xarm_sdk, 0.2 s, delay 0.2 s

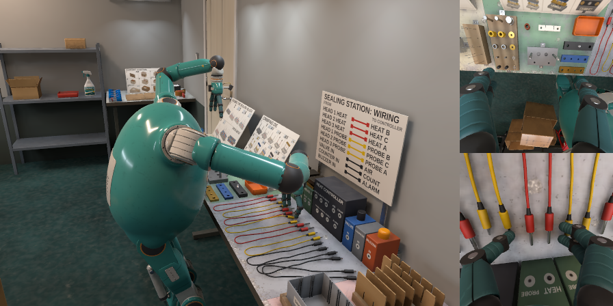R 485 -126 21, 0 10 -100, -1 100 10, 70, tips 0 -44 144, 12 43 145, -12 43 145. L 299 361 338, 0 0 -100, 0 -100 0, 126, tips 0 75 145, 12 -74 147, -12 -74 147. Base. Camera -164 -1268 733, 29 89 -34, 95 -31 1
right.set_servo_cartesian([485.5, -125.9, 20.5, 174.3, 0.2, -179.7])
right.set_gripper_position(471)
right.move_thumb(0.0, -43.7, 143.9)
right.move_index(11.5, 43.3, 145.0)
right.move_middle(-11.5, 43.3, 145.0)
left.set_servo_cartesian([299.4, 360.5, 338.2, 179.9, 0.0, 0.1])
left.set_gripper_position(850)
left.move_thumb(0.0, 75.1, 145.4)
left.move_index(11.5, -74.0, 146.6)
left.move_middle(-11.5, -74.0, 146.6)
base.move(0.0, 0.0, 0.0)

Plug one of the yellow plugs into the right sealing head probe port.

right.set_servo_cartesian([472.6, -125.8, 20.7, 174.1, 0.1, -179.8])
right.set_gripper_position(476)
right.move_thumb(0.0, -43.9, 144.2)
right.move_index(11.5, 43.3, 145.1)
right.move_middle(-11.5, 43.3, 145.1)
left.set_servo_cartesian([299.5, 360.4, 338.4, 179.9, 0.0, 0.1])
base.move(-0.1, -0.1, 0.0)
